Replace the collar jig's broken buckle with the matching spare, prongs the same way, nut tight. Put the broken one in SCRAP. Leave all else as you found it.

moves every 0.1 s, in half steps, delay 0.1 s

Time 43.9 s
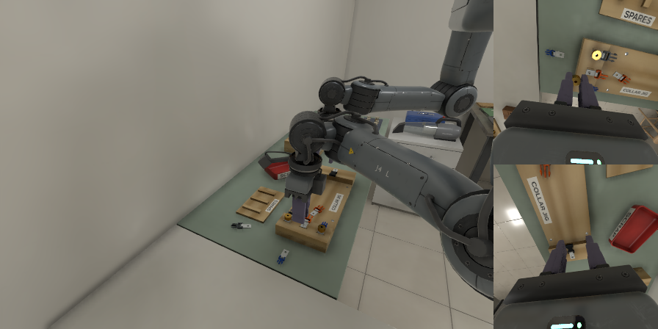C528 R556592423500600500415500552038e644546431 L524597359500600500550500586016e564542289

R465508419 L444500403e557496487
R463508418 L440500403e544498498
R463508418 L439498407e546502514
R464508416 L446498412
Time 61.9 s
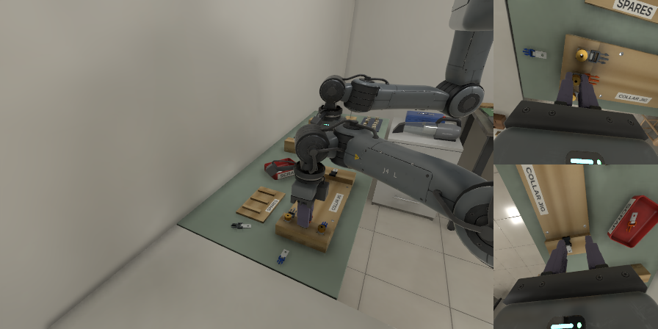C528 R560591432500600500414500551036e649545429 L532607371500600500550500586016e571545300

L500500500502594501500
L500500500502608501500
L500500500500608500500
L500500500500608500500
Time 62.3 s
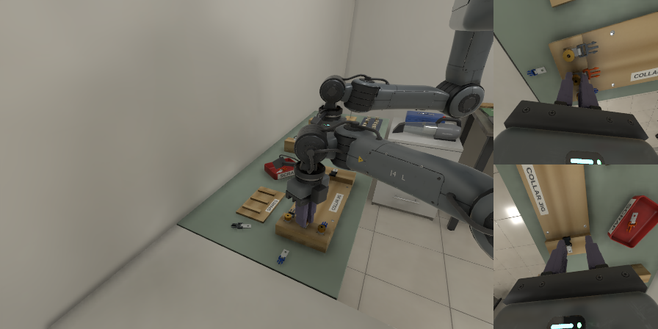C528 R560591432500600500414500551036e649545429 L531607371500600500593500537016e576544298

L500500500500608500500
L500500500500610500500
L500500500500608500500
L500500500500608500500
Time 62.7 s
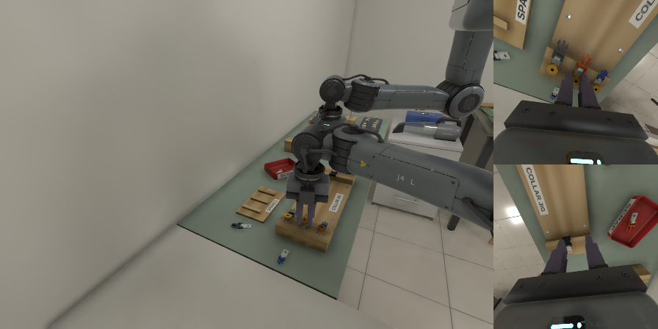C528 R560591432500600500414500551036e649545429 L531607371500600500589500455016e579544296

L500500500500608500500
L500500500502608501500
L500500500502608501500
L500500500500608500500
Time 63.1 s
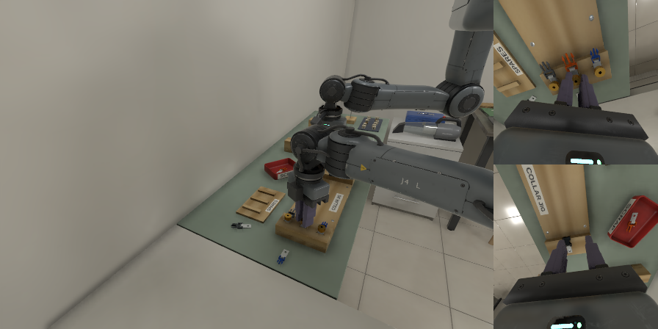C528 R560591432500600500414500551036e649545429 L531607371500600500527500404016e582543296

L500500500500610500500
L500500500500610500500
L500500500500608500500
L501500498500608500500
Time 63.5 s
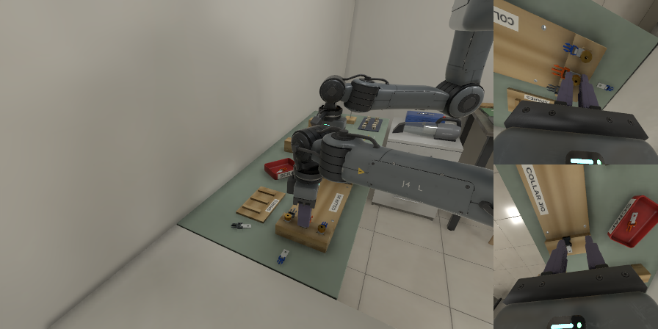C528 R560591432500600500414500551036e649545429 L531607371500600500446500416016e584543298

L501500498500608500500
L501500498500608500500
L500500500500608500500
L500500500500608500500
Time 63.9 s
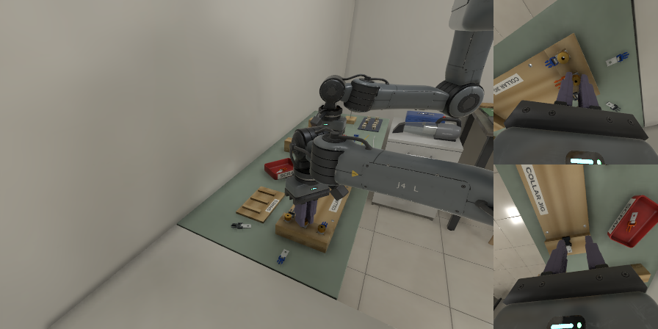C528 R560591432500600500414500551036e649545429 L531607371500600500401500483016e584544301

L500500500502608501500e495506523
L498500499502608501500
L498500499500608500500
L498500499499608502500
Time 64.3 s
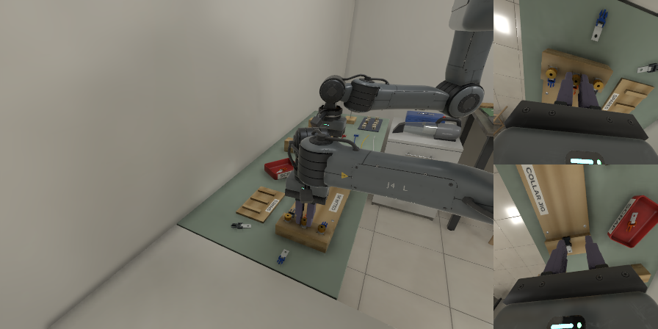C528 R560591432500600500414500551036e649545429 L532607371500600500422500562016e584545307

L498500499501608503500e492504512
L498500499502608501500e496502502
L498500499500608500500e498500496
L498500499500608500500e498502496
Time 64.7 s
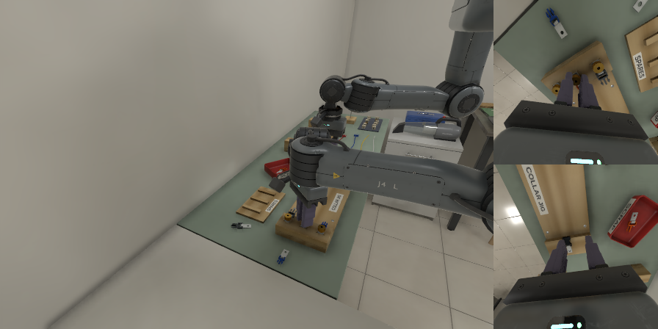C528 R560591432500600500414500551036e649545429 L532607371500600500494500600016e583545309

L498500499502600501500e498502496
L498500499500562500500
L500500500500522500500
hold
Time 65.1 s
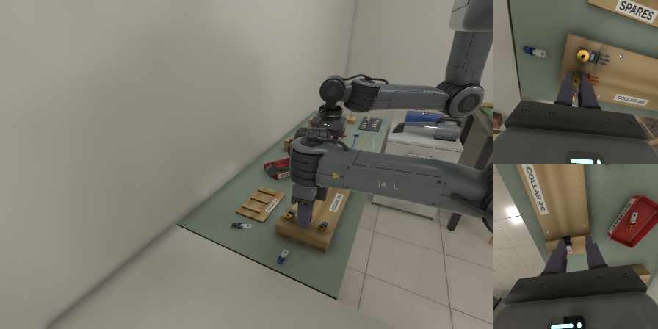C528 R560591432500600500414500551036e649545429 L532607371500600500550500587016e583545310

hold
L500500500500500500511
hold
hold
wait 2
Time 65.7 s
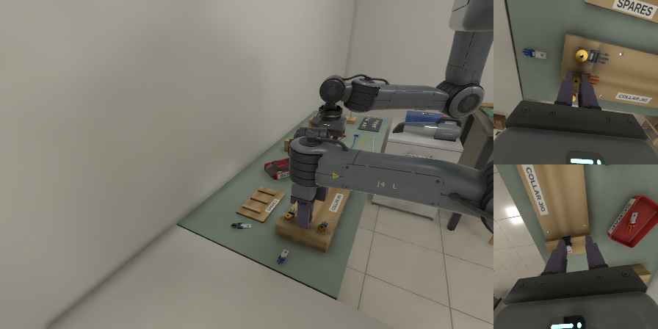C528 R560591432500600500414500551036e649545429 L532607371500600500551500586023e583545310

hold
L500500500500474500500
L500500500500430500500
L500500500500402500500
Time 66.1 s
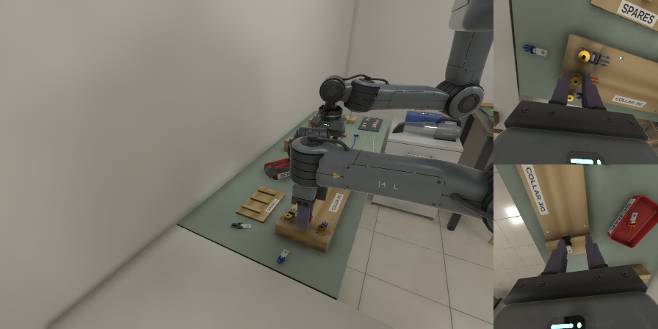C528 R560591432500600500414500551036e649545429 L532607371500600500528500596027e583545308

L500500500500392500500
L500500500500392500500
L500500500500392500500
L500500500500390500500
